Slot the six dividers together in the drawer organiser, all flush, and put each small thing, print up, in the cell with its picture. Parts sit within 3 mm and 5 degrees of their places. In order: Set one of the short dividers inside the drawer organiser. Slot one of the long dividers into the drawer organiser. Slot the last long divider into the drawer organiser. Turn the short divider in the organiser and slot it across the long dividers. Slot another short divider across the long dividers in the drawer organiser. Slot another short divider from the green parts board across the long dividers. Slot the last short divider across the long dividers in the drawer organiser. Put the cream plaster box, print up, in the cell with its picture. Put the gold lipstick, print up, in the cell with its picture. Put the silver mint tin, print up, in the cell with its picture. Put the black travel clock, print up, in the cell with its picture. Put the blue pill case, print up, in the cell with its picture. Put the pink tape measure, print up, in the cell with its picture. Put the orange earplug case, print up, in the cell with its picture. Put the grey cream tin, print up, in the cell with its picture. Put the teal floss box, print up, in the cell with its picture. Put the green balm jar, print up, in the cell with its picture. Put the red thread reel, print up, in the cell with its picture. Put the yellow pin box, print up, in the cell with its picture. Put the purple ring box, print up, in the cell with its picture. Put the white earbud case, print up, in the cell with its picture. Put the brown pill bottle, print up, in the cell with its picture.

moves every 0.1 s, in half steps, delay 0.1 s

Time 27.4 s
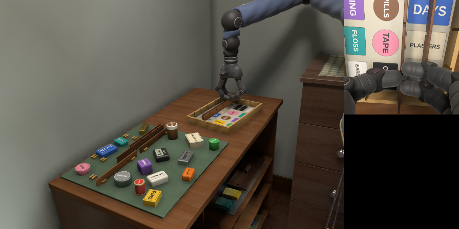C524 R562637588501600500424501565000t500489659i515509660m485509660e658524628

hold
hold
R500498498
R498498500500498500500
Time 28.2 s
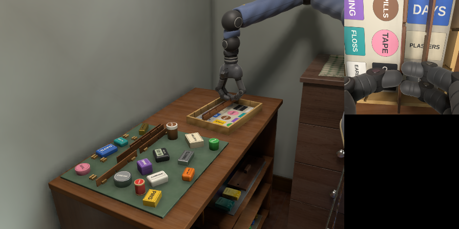C524 R562637588500600499424501565000t500489659i515509660m485509660e659525628

hold
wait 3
R502496498
hold
hold
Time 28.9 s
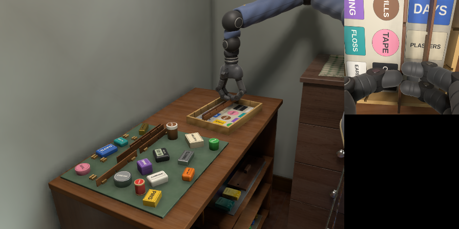C524 R563637589500600499424501565000t500489659i515509660m485509660e659525628

R502498498500500502500
R502502498503500504500
R501506496503500506500
R501508496503500506500
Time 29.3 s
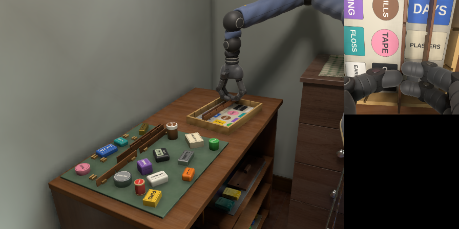C524 R563638588498600500424499565000t500489659i515509660m485509660e660526628

R502508498
R502508498
R502510498e500502500
R502508498
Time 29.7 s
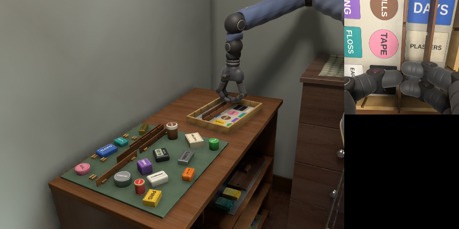C524 R563641588496600501424497565000t500489659i515509660m485509660e661527628

R502506498
R502508498
R502508498
hold
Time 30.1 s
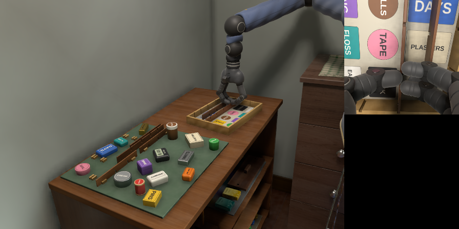C524 R563643588496600501424497565000t500489659i515509660m485509660e661527628

hold
Ri500495498m500495498
Rt500504497i500497499m500497499
Rt500499500i500501500m500501500
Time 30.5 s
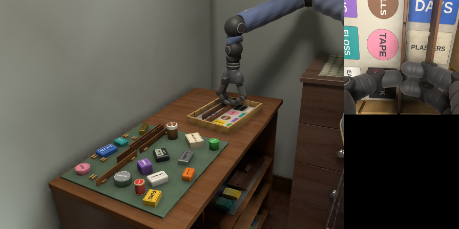C524 R563643588496600501424497565000t500489659i515509660m485509660e661528628

Rt500498500i500502500m500502500
Rt500497500i500503500m500503500
Rt500497500i500503500m500503500
hold
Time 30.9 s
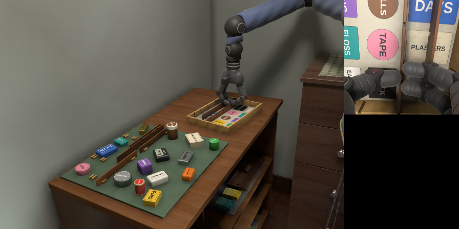C524 R563643588496600501424497565001t500487659i515511660m485511660e661528629

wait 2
R499492496
R497482494500496500500
R486462486500488500500
R470440472500476500500
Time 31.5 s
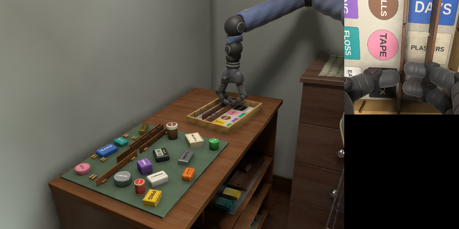C524 R562642588496600500423497564004t500486659i515512660m485512660e660527628

R449440455500458500500e442458488
R431458439500440500500e413454482
R410476424500424500500e385458476
R397488414500414500500e368466468
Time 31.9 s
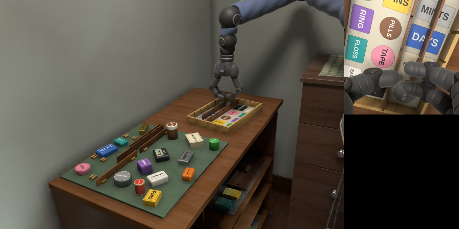C524 R552632580496600500408497539004t500486659i515512660m485512660e648519626

R394496410500408500500e365470461
R394498406500406502500e366474452
R391496404498404502500e367476444
R392496406498406502500e374480439
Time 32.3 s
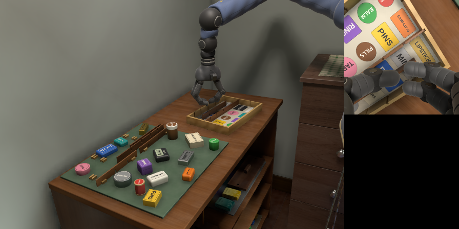C524 R530631561498600498404497474004t500486659i515512660m485512660e619511617

R389496405498404502500e373484429
R393498404498406502500e380484424
R391498404498406502500e383482416
R394496406498406502500e388482407
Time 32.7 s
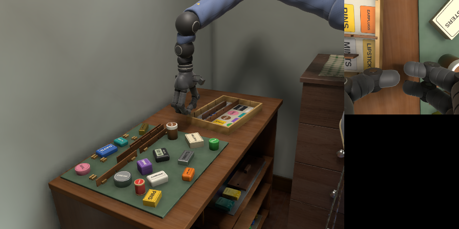C524 R506631541500600496443496418004t500486659i515512660m485512660e590506602

R391496404498404502500e391484398
R394496406499406504500e398486393
R394494406499408504500e403486385
R396496410498408502500e410490379
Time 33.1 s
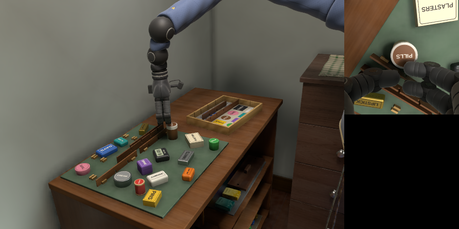C524 R483631522502600495509495401004t500486659i515512660m485512660e566501580

R403496415498414502500e418492376
R410496422498422502500
R426502434498434502500
R445518451500450502500
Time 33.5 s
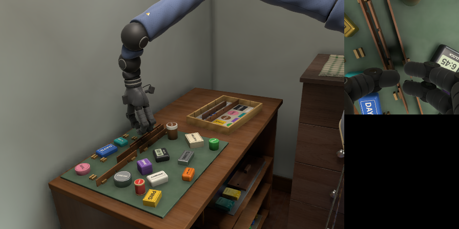C524 R462630504505600496566494426004t500486659i515512660m485512660e548498553

R465524469500468502500e468536458
R484524486500484502500e480542491
R495516495e490532503
R499506496500498502500
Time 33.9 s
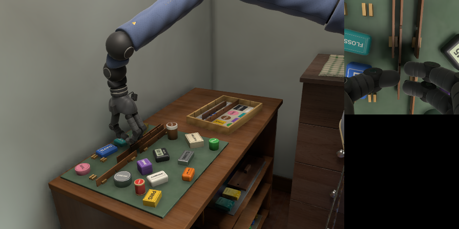C524 R453635497505600497584494446004t500486659i515512660m485512660e541503542

hold
hold
hold
R502506500
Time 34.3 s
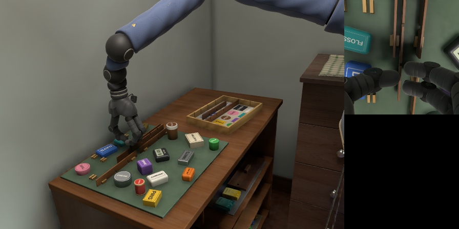C524 R453636496505600497584495447004t500486659i515512660m485512660e541505543

R502516500498500502500
R502524498
R502524498
R501520496
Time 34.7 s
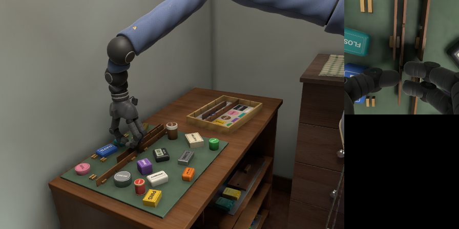C524 R453640496504600496584495447004t500486659i515512660m485512660e541507544

R502514498
R502506498
hold
hold
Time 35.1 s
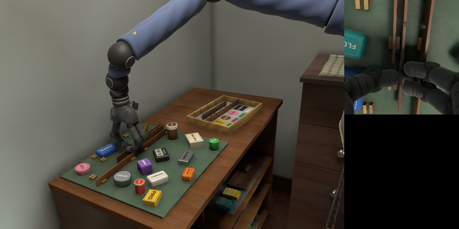C524 R453643496504600496584495447004t500486659i515512660m485512660e540509544

Rt500505500i500496500m500496500
Ri500495500m500495500
Rt500505500i500495500m500495500
Rt500501499i500499499m500499499
R502496498t500504497i500497498m500497498
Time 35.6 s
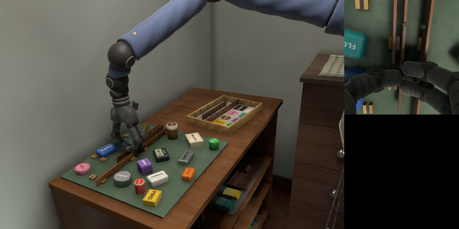C524 R453643496504600496584495447000t500489659i515509661m485509661e540509544

R502490498t500507495i500495496m500495496
R502478498i500494496m500494496
R504452501500504500500t500509494i500493496m500493496
R511428505500508500500
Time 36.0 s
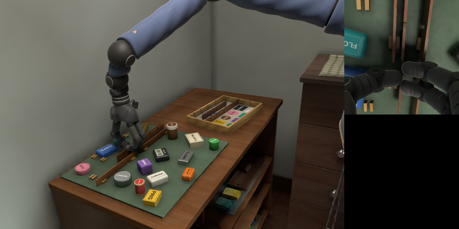C524 R453641496504600496584495447000t500489659i515509660m485509660e540508544

R527422516502520502500
R546434528502534500500e537466549
R569458545500552500500e549482578
R589480558500568500500
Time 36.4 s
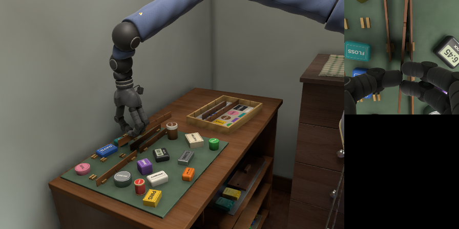C524 R458627500502600497576496435000t500489659i515509660m485509660e547499552

R605494570500580500500
R614496575500586500500
R618498576500590498500e591520614
R622498578502592498500e596518606
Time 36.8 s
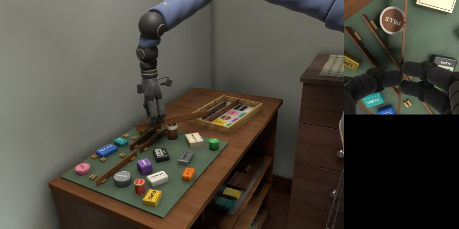C524 R479625514499600496530496405000t500489659i515509660m485509660e564501577

R624498579502596498500e603522602
R625498581502596498500e609524596
R622498580502594498500e609524585
R624498579501596496500e615524581
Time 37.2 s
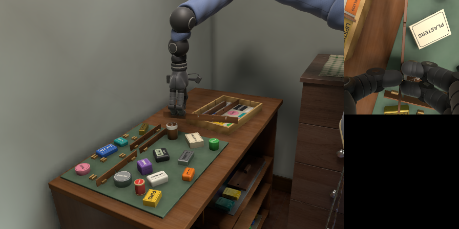C524 R505625531496600498463496407000t500489659i515509660m485509660e587504599

R624498579499594496500e619524572
R625498581501596496500e627526569
R624498579502596498500e632530562
R625498581502596498500e639530555
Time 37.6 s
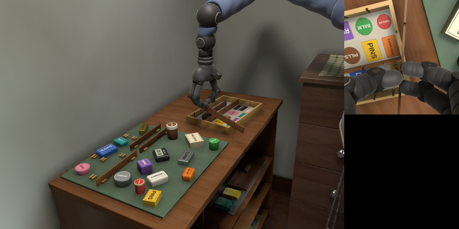C524 R531625548496600500412497453000t500489659i515509660m485509660e613509615

R624498579501594496500e640532547
R620498578501594496500e639540539
R611500573501586496500e636544531
R598504565501576496500e620542521
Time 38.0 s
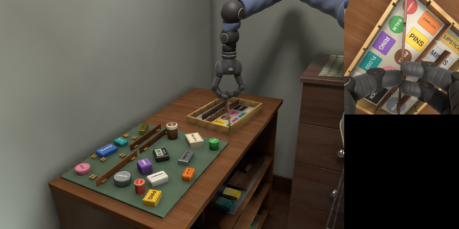C524 R557625565497600502402497521000t500489659i515509660m485509660e644516625

R576522550501560496500e591526511
R555540535501542496500e559518506
R533540520502524498500e531516502
R515528508502512500500
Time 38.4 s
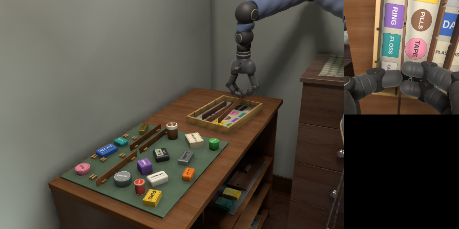C524 R574630576500600502421499561000t500489659i515509660m485509660e664522628

R506512501
hold
hold
hold
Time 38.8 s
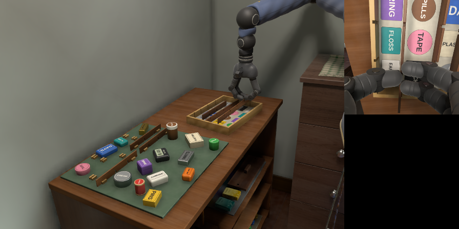C524 R576634578500600502424499565000t500489659i515509660m485509660e666524628

R500496500496500499500
R500494500492502499500
R498496500
R496498501
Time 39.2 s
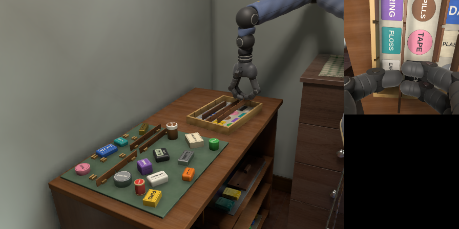C524 R576634578501600499424501566000t500489659i515509660m485509660e667524628

R496498499498500500500
R498498498
hold
hold
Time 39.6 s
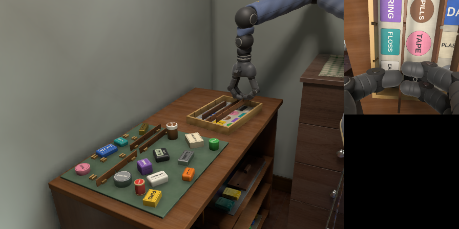C524 R575634578501600498425502566000t500489659i515509660m485509660e667525628

R501498496
R501502496500500498500
R500502498
R500502498i500494497m500494497
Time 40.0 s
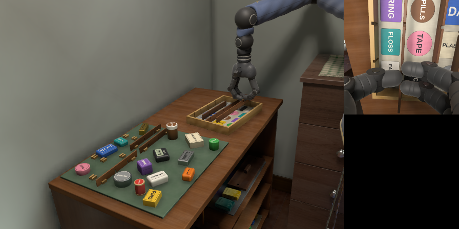C524 R575634578501600498425503566000t500489659i515509660m485509660e667525628

hold
R501498496500498500500
R502498498
R502498498
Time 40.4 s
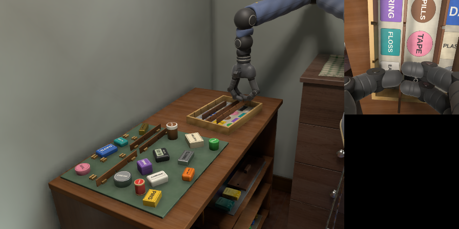C524 R575635578502600497424503565000t500490659i515509660m485509660e666525628

R502498498
hold
R499500496
hold
R497500496
R497502496500500502500
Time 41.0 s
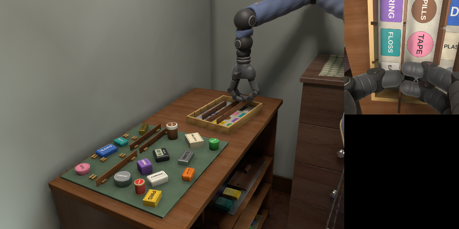C524 R575636578502600497424503565000t500490659i515509660m485509660e666525628

hold
R502500498
hold
R501500496498500500500
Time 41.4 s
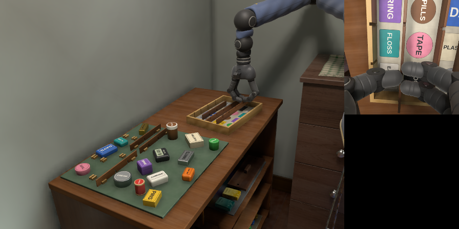C524 R575636578501600497424502565000t500490659i515509660m485509660e666525628

R503498495
R503498495500502502500
hold
hold
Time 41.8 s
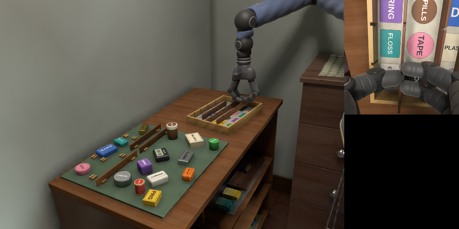C524 R575637578500600497424502565000t500490659i515509660m485509660e667526628

R502498498
R500500500498498500500
hold
R498498500
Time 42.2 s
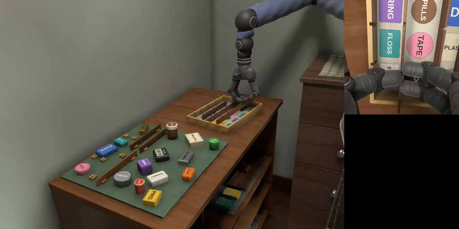C524 R575637578500600497424502565000t500490659i515509660m485509660e667526628

R500498498
R504500497
hold
hold
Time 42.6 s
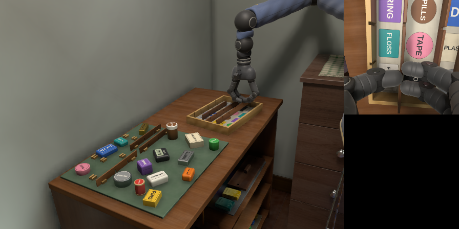C524 R575637578500600496424503565000t500490659i515509660m485509660e668527628

hold
R502500498500500502500
R502504498
R501508496500502502500
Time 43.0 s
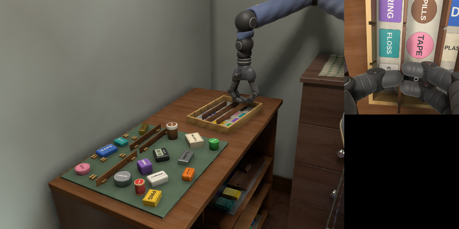C524 R575638578500600496424502565000t500490659i515509660m485509660e668527628

R501508496
R502508498
R502506498
R502506498
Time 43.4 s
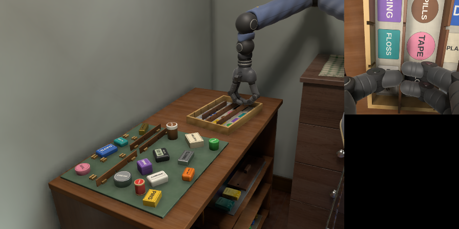C524 R575640578499600496425502566000t500490659i515509660m485509660e668528629

R500508498
R502508498
R502508498
R502506498
